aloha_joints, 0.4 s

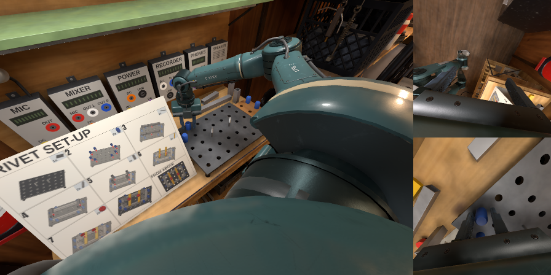R joints 85 61 -106 87 -91 69 66, 474 -387 65, 0 0 -100, -64 -77 0, 37. L joints -3 99 5 142 -83 84 -42, 272 309 213, 1 -1 -100, 100 -7 1, 110. Torso joints 466. Base. Head -49 48. Camera 81 -59 552, 44 -50 -74, -75 -66 0
[-0.053, 1.721, 0.087, 2.482, -1.457, 1.461, -0.724, 1.00, 1.482, 1.072, -1.857, 1.515, -1.593, 1.208, 1.150, 0.34, 0.466, 0.000, 0.000, 0.000, -0.850, 0.840]

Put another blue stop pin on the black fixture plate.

[-0.051, 1.720, 0.085, 2.482, -1.458, 1.463, -0.724, 1.00, 1.515, 1.087, -1.842, 1.539, -1.586, 1.253, 1.154, 0.34, 0.466, 0.000, 0.000, 0.000, -0.849, 0.840]
